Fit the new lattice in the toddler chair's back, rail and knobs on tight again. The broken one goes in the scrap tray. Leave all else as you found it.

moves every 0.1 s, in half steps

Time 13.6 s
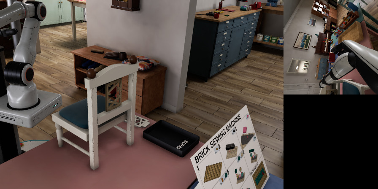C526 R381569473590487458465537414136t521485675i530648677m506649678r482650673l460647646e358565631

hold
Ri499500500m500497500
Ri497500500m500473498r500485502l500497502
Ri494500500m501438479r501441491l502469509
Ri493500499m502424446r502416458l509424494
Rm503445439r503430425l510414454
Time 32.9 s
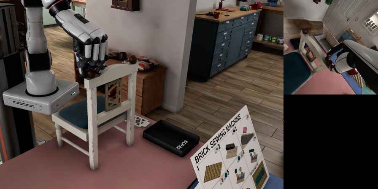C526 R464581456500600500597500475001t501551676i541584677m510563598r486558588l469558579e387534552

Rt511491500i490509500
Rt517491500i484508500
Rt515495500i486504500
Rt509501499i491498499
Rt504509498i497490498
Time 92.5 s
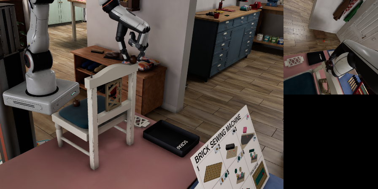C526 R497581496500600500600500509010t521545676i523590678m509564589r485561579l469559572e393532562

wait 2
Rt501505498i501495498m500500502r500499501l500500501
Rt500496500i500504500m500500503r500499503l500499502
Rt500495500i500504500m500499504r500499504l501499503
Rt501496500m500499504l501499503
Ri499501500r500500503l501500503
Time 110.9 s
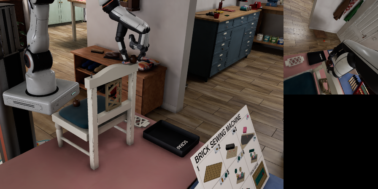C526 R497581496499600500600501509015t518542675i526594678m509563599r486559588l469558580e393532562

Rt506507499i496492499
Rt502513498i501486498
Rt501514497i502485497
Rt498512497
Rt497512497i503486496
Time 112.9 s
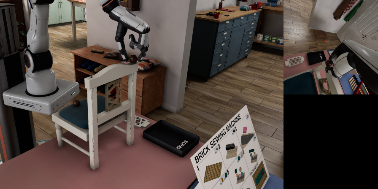C526 R497581496499600500600501509016t521541676i524594678m509563599r486559588l469558580e393532562

Rt503511498i499489498
Rt501514497i502485497
Rt498512497i502486497
Rt497512497
Rt496512497i504486496
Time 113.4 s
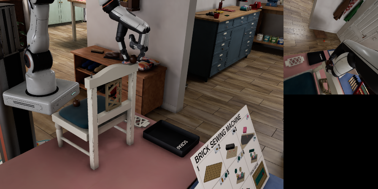C526 R497581497500600500600500509010t522545676i522591678m509563599r486559588l469558580e393532562

Rt495514497i506486496
Rt494515497i507485496
Rt494516497i506484496
Rt495517497i504483496
Rt497518497i502483496
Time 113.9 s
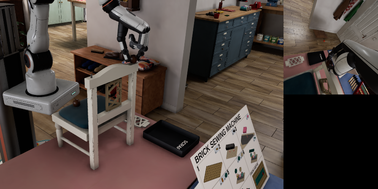C526 R497581497499600500600500509005t510549676i534587678m509563599r486559588l469558580e393532562

Ri500483496
Rt496503500i503497500
Rt496500500i505500500
Rt497498500i504502499
Rt502494500i499505499
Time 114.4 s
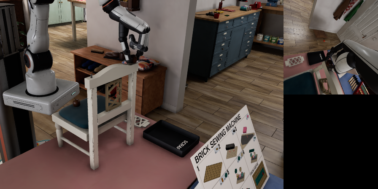C526 R497581496499600500600501509001t502551676i542584678m509563599r486559588l469558580e393532562

Rt510490500i490509500
Rt518490500i483509500
Rt518493500i483506500
Rt511501499i490499499
Rt505509498i497491499
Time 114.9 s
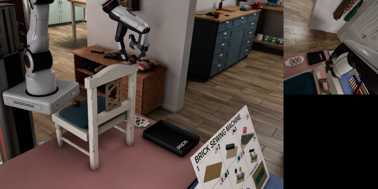C526 R497581496499600500600501509014t523542675i522593677m509563599r486559588l469558580e393532562

Rt501514497i501486497
Rt498513497i502485497
hold
Rt496512497i503486496
Rt495513497i505486496
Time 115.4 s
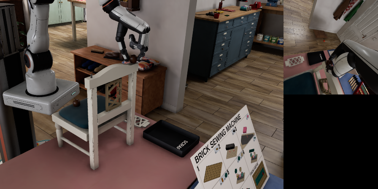C526 R497581497500600500600500509010t520545675i523591678m509563599r486559588l469558580e393532562

Rt495514497i507485496
Rt495516497i507484496
Rt496517497i506483496
Rt497517497i503483496
Rt499517498i501483496
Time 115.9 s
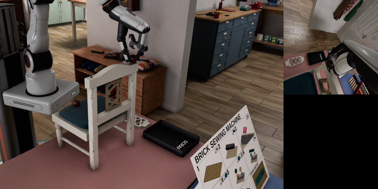C526 R497581497499600500600501509003t509550676i536586678m509563599r486559588l469558580e393532562

Rt503513499i499487497
Rt501508499i500492498
Rt497501499i502499499
Rt495499499i504501499
Rt499496500i500505500
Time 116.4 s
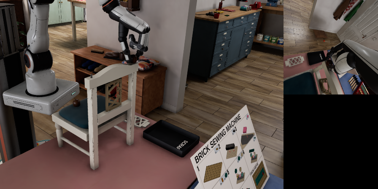C526 R497581496499600500600501509000t502552675i542584677m509563599r486559588l469558580e393532562

Rt507491500i493508500
Rt515490500i486509500
Rt517492500i484507500
Rt498501500i501499500
Rt503498501i496500501m500499505r500500503l500499502
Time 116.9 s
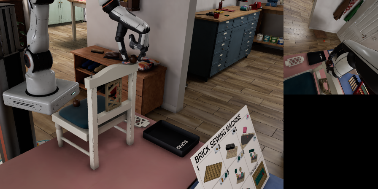C526 R497581496499600500600501509015t517542676i528594678m509563599r486559588l469558580e393532562

Rt504497501i494500501m500498506r500498505
Rt509502501i491505500r500498505l501498504
Rt504506500i496498499r500499503
Ri499494500
Rt500502500i500495500
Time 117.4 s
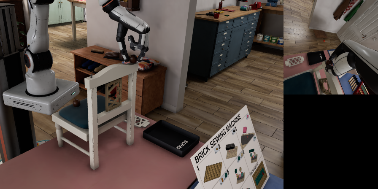C526 R497581496499600500600501509011t521545677i522593678m509561605r486557594l470556584e393532562

Rt500502499i500499499
Rt500506498i500496498m500500499r500500498l500500499
Rt501511497i501492498m500500495r500500496l500500496
Rt501512497i501490498r500500496l501501496
Rm500500495r500500496l501501496
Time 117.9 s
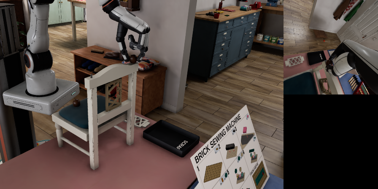C526 R497581496499600500600501509009t521546676i522591678m509562601r486557590l470556580e393532562

Rm500500495r500500496l501501497
Rr500500496l501501497
Rm500500496r500501496l500501497
Rm500500496r500501496l500501497
hold
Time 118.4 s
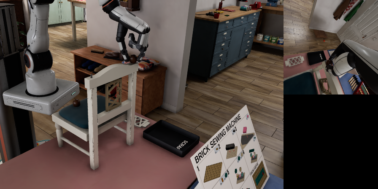C526 R497581496499600500600501509009t521546677i521591678m510562594r486558584l470558575e393532562

Rm500500496r500501496l500501497
hold
Rm499501497r499501497l500501498
hold
Rm500502498r499502499
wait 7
R500496503
hold
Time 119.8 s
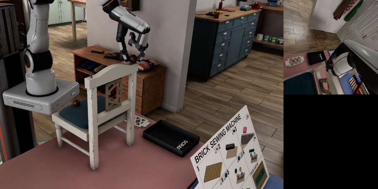C526 R497581496499600500600501509011t521546677i521591678m510564589r485560580l469559572e393532562

hold
Rt501508498i501492498m500500501r500500501l500500501
Rt500498500i500502500m500500503r500499502l500499502
Rt500495500i500505500m500499504r500499503l501499503
Rm500499504r500499503l501499503
Rm500500503r500500503
Rm500500503r500500503l501500502
hold
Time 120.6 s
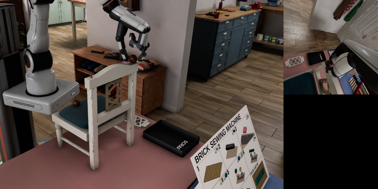C526 R497581497500600500600500509018t521541677i521596678m510563594r486559585l469558577e393532562

Rt500504499i500496499m500500502r500500502l501500502
Rt501510498i501489498m500500502
Rt501515498i501485498
Rt498514498i502486498r500499501
Ri503487497l500500501
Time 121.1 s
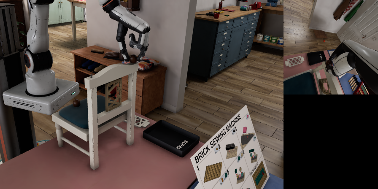C526 R497581497500600500600500509011t521545677i521591678m510563597r486559587l470558579e393532562

Rt496514497i504487497m500500501
Rt496514496i505487496r500500501
Rt495516496i506486496
Rt495517497i506485496
Rt496518497i505485496
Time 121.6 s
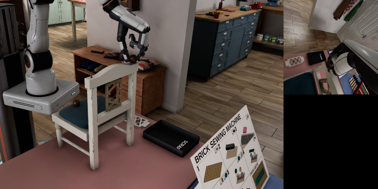C526 R497581497499600500600501509007t511547677i530589678m510563597r486558588l469558579e393532562

Rt498518498i503485497
Rt501517498i501485497
Rt497504500i504497500m500500501
Rt496501500i504501500
Rt496499500i505502500
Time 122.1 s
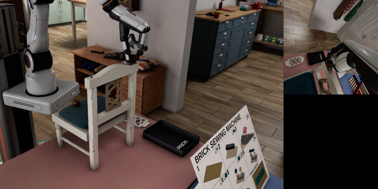C526 R497581497499600500600501509000t502552677i539584678m510563598r486558588l469558579e393532562

Rt500496500i501505500
Rt507492500i493508500
Rt515490500i485509500
Rt518492500i483507500
Rt513497499i489501499
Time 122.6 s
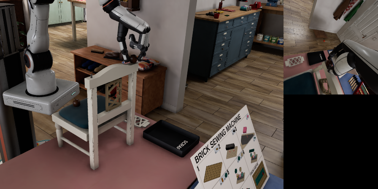C526 R497581497499600500600501509015t515543677i527595678m510563598r486558588l469558579e393532562

Rt506506498i495494498
Rt502513497i499487498
Rt502515497i501486498
Rt498513497
Rt497513497i503487497
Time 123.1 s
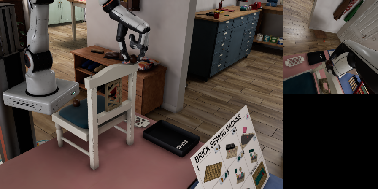C526 R497581497500600500600500509010t520545677i522591678m510563598r486558588l469558579e393532562

Rt496514497i505487497
Rt496515497i507487496
Rt496516497i507486496
Rt497517497i506485496
Rt498518498i503485497
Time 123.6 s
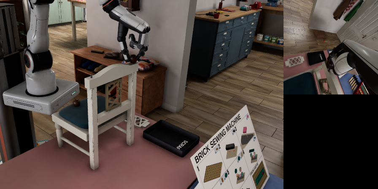C526 R497581497499600500600501509006t510548677i532588678m510563598r486558588l469558579e393532562

Rt500518498i502485497
hold
Rt496502499i503499499
Rt495499500i504502500
Rt497497500i503504500
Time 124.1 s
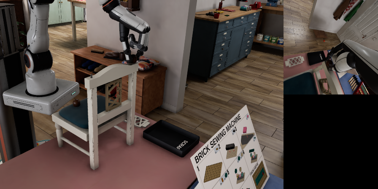C526 R497581497499600500600501509000t502553677i539584678m510563598r486558588l469558579e393532562

Rt504493500i497507500
Rt513491500i489509500
Rt518491500i484508500
Rt515495500i486504500
Rt509502499i492497499
